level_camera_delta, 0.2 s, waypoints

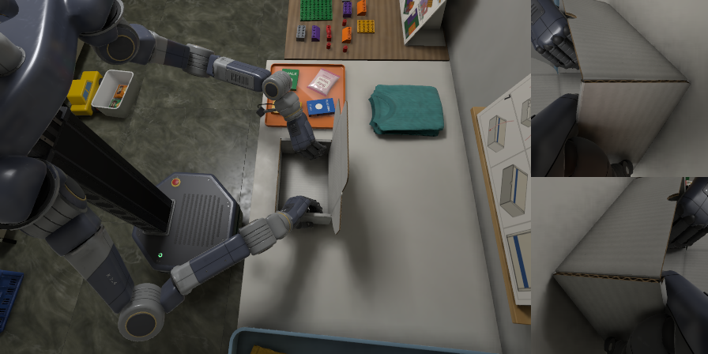R 57 877 234, 61 78 -14, 14 6 99, 9, tips 14 33 124, 21 57 123, 3 57 126, -13 57 122, -27 57 109. L 86 873 458, 63 77 -3, 8 -3 100, 9, tips 13 -34 124, 21 -57 125, 4 -58 124, -13 -57 121, -27 -57 109. Base. Camera 901, -8 92 39, 100 8 0

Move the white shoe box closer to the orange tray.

R500504499500500498509t500495500i500508502m500507500r500507500l500508500 L500502500500500499508t500506500i500494501m500493501r500493500l499492500 B500500500
